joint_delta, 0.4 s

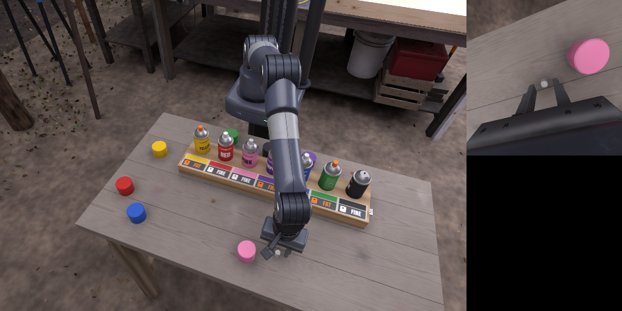R joints -24 74 36 0 71 24, 650 268 32, 0 -1 -100, 0 -100 1, 36. Torso joints 554. Base. Camera 1019 262 820, -62 -23 -75, -37 93 2

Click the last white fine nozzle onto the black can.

R500510498500492500500 B500500500
